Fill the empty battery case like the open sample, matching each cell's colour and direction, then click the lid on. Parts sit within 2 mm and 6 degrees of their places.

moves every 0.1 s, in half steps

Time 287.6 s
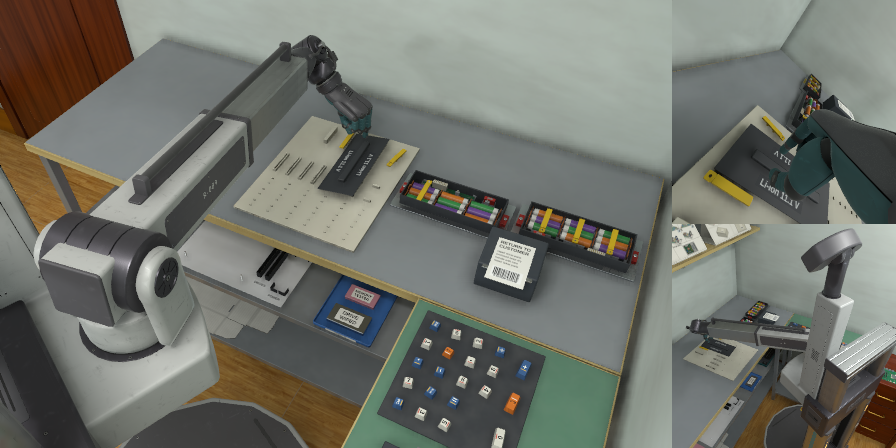C547 R506737552504600499590496457009t515528622i515568623m507536587r491532578l482532570e471685536

R438532535
R456528525501500501500
R471518517
R488510508
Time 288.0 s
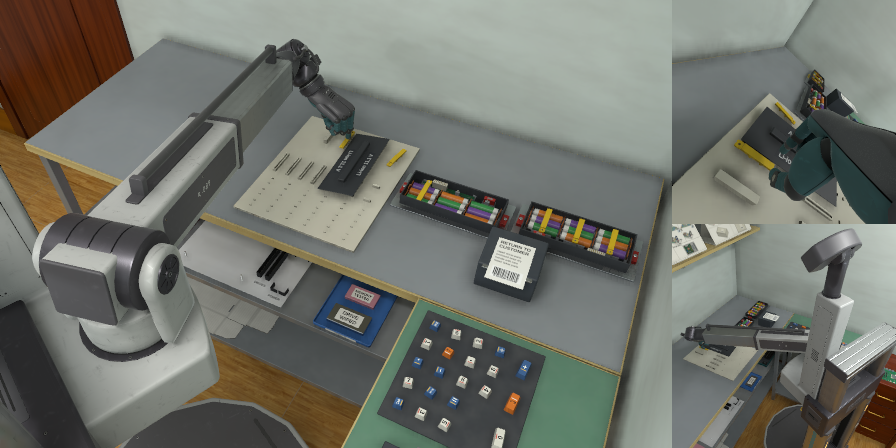C547 R497742556504600499590496456009t515528622i515568623m507536587r491532578l482532570e462690542

hold
R501500499
hold
Rt500502500i500498500
R506506503t500505500i501494499
R512514505t500505500
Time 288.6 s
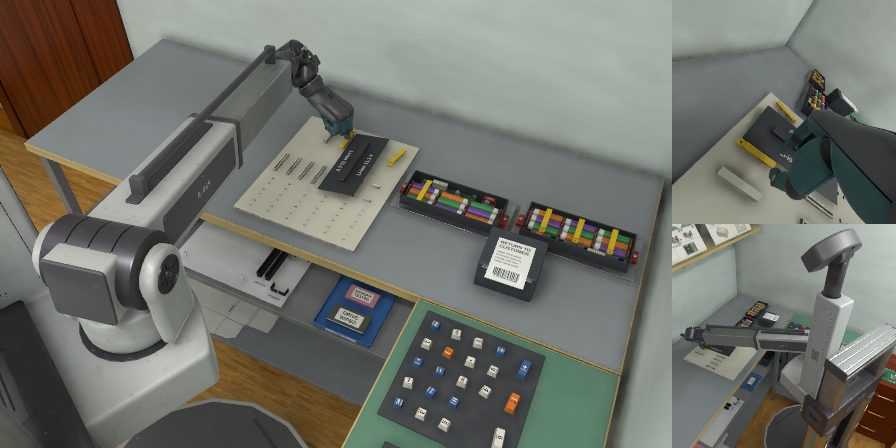C547 R497743557504600499590496457006t515529622i515565623m507536587r491532578l482532570e462690542

R515524508t500505500i500497500
R515530508500502500500t500504500i500501500
R510528504t500504500
R507520501t500504500i500498500
